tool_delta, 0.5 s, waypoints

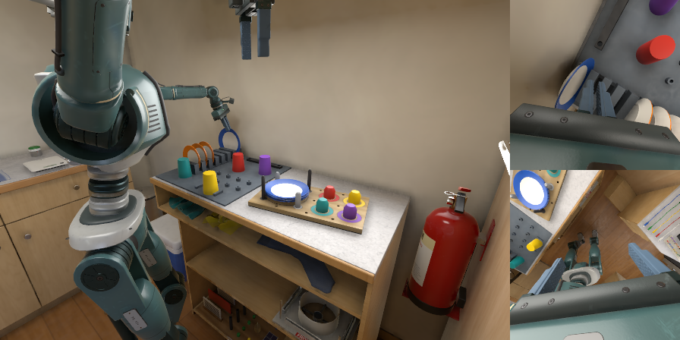R -1 -34 563, 0 100 0, 29 0 -96, 110. L -156 299 1387, 35 93 11, -35 24 -90, 7. Base. Camera 1341, -1 37 93, 100 2 0

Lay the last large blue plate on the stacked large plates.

R500500500 L447442484509498526501 B500500500
